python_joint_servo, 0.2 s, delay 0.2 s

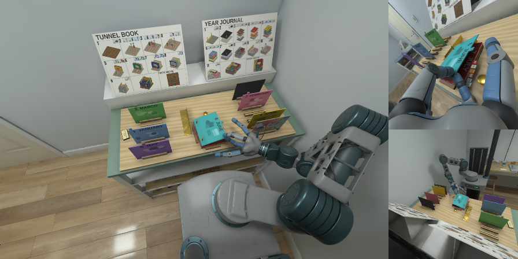R joints 113 -65 64 138 -73 1 56, 346 -66 76, 64 73 -26, -2 -33 -95, 2, tips 0 -11 157, 98 0 156, 0 10 157, -98 0 156. Torso joints 580. Base. Head -10 58. Camera 8 150 738, 52 -9 -85, -17 -99 0
arm.servo_j([1.976, -1.128, 1.112, 2.402, -1.276, 0.019, 0.976])
arm.gripper.move(0.002)
arm.move_thumb(0.000, -0.011, 0.157)
arm.move_index(0.098, 0.000, 0.156)
arm.move_middle(0.000, 0.010, 0.157)
arm.move_ring(-0.098, 0.000, 0.156)
torso.move(0.580)
base.move(0.000, 0.000, 0.000)
head.move(-0.173, 1.013)

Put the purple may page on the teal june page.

arm.servo_j([2.040, -1.279, 0.813, 2.481, -1.081, -0.037, 1.211])
arm.gripper.move(0.016)
arm.move_thumb(0.000, -0.018, 0.158)
arm.move_index(0.115, 0.000, 0.146)
arm.move_middle(0.000, 0.018, 0.157)
arm.move_ring(-0.117, 0.000, 0.143)
torso.move(0.582)
